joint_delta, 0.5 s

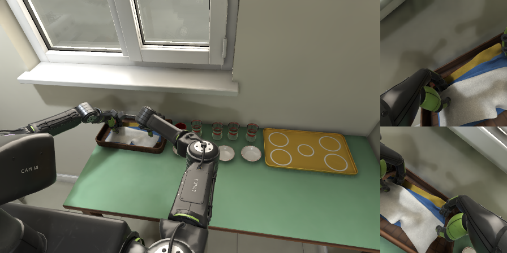R joints 76 6 -87 61 -134 58 -115, 640 39 60, 2 11 -99, 100 5 2, 29, tips 15 25 125, 24 69 125, 7 69 126, -10 41 66, -21 39 60. L joints 74 36 -87 66 59 -46 47, 662 223 30, 0 -12 -99, -100 -5 1, 19, tips 15 -30 125, 24 -63 126, 6 -65 125, -10 -40 66, -22 -39 59. Torso joints 382. Base. Camera -38 -289 819, 68 15 -71, 17 -98 -5

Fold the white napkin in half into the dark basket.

R500500500500500500500501t500500500i501500501m500500500r500500499l500500500 L500485504469513506478481t500489499i500511499m500510500r500500500l500500500 B500500500
